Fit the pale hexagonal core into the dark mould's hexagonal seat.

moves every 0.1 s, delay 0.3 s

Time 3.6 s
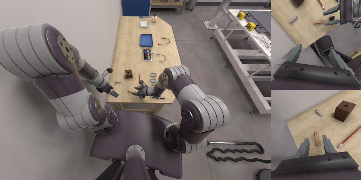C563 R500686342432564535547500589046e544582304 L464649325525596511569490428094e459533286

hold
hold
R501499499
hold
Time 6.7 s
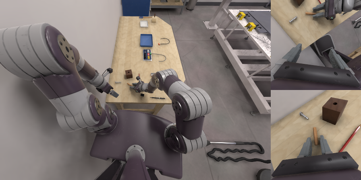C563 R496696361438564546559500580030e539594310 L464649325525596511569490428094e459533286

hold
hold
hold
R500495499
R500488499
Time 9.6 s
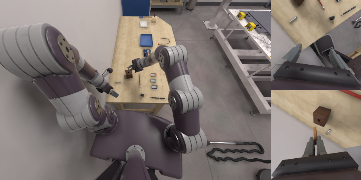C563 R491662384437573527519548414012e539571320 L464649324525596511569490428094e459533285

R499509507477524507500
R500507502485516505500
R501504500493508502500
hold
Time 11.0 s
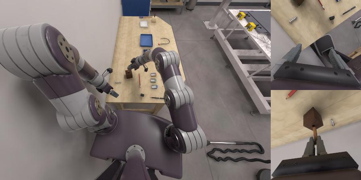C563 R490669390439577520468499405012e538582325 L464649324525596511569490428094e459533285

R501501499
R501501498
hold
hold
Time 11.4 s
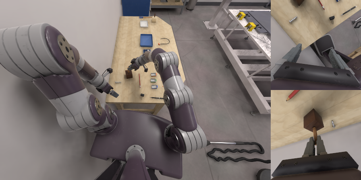C563 R491671391440577520468499405012e538583326 L464649324525596511569490428094e459533285

R501500499
R500500499
hold
R500501499
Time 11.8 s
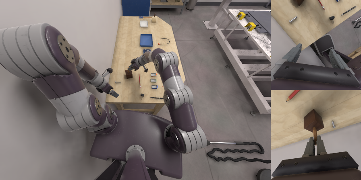C563 R491671391439577520468499405012e538583326 L464649324525596511569490428094e459533285

hold
hold
hold
R501499498
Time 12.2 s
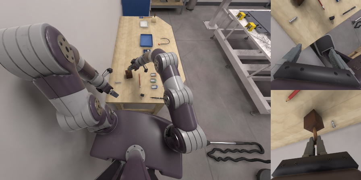C563 R490672391440577520468499405012e538584326 L464649324525596511569490428094e459533285

hold
R501501499
R501504499
R501506499
R501507499
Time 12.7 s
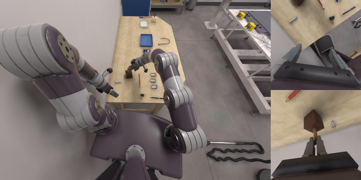C563 R490672391440577520468499405012e538584326 L464649324525596511569490428094e459533285

R500508499
R500509499
R500507499
R501504499
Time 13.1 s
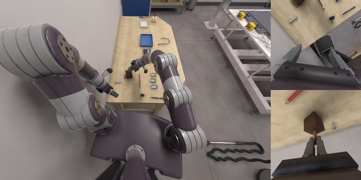C563 R490675391440577520468499405012e538586326 L464649324525596511569490428094e459533285

R501503499
hold
hold
R501503499500500499518
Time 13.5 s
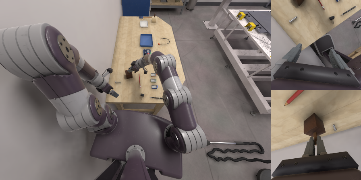C563 R490677391439577520468499405012e538588327 L464649325525596511569490428094e459533286

hold
hold
hold
hold
hold
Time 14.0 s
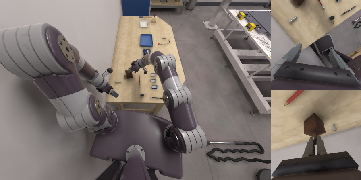C563 R491677391439577520468499405018e538588327 L464649325525596511569490428094e459533286

R501496498500500500540
R502489498500500500540
R505480497500500500534
R511468495
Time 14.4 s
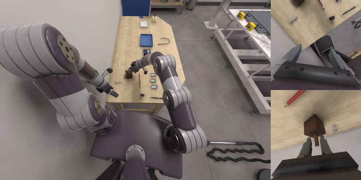C564 R490678390440577520468499405060e538588327 L464649324525596511569490428094e459533285

R517459494
R521455493
R523458492
R519468493
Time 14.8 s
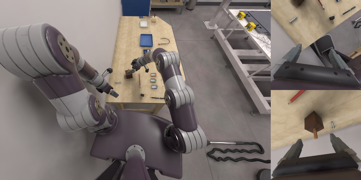C564 R496663389440577520467499405094e541578324 L464649324525596511569490428094e459533285

R513479495
R506490497
R503496498
hold
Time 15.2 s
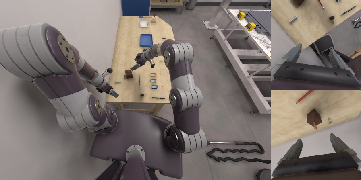C563 R502652387439577520467499405094e545567319 L464649324525596511569490428094e459533286

hold
hold
hold
hold
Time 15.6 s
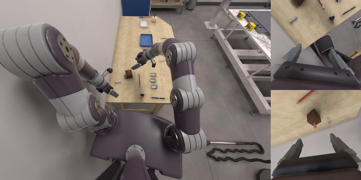C563 R502651387440577520468499405094e546566319 L464649324525596511569490428094e459533285

hold
hold
hold
hold
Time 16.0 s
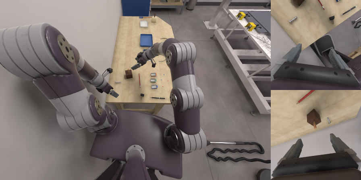C563 R502651387440577520468499405094e546566319 L464649324525596511569490428094e459533286

hold
hold
hold
hold
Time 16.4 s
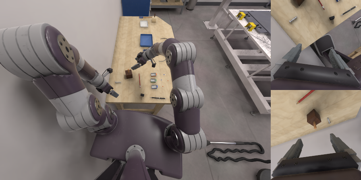C563 R502651387440577520468499405094e546566319 L464649324525596511569490428094e459533285

done
